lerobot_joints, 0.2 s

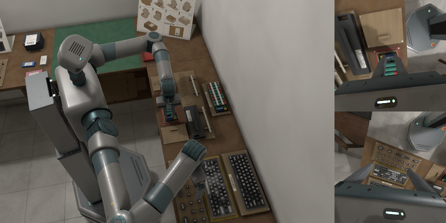R joints 44 100 -27 124 -74 100 -151, 356 -531 1050, 0 0 -100, 0 100 0, 128. L joints 82 12 -93 114 -99 88 1, 448 -44 845, 0 0 -100, -98 21 0, 29. Torso joints 666. Base. Camera 120 -959 2191, 20 57 -80, 93 -37 -4
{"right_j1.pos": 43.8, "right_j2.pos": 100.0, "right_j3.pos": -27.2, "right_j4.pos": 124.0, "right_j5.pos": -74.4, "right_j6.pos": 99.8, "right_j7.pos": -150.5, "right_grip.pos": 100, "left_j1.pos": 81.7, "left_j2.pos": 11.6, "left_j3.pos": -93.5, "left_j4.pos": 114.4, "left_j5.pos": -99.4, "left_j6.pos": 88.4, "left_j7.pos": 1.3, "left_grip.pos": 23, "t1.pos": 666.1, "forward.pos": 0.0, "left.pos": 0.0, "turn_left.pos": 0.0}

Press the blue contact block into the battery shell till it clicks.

{"right_j1.pos": 43.8, "right_j2.pos": 99.9, "right_j3.pos": -27.2, "right_j4.pos": 124.0, "right_j5.pos": -74.4, "right_j6.pos": 99.8, "right_j7.pos": -150.5, "right_grip.pos": 100, "left_j1.pos": 81.4, "left_j2.pos": 11.7, "left_j3.pos": -93.8, "left_j4.pos": 114.3, "left_j5.pos": -100.0, "left_j6.pos": 88.2, "left_j7.pos": 1.1, "left_grip.pos": 0, "t1.pos": 666.1, "forward.pos": 0.0, "left.pos": 0.0, "turn_left.pos": 0.0}
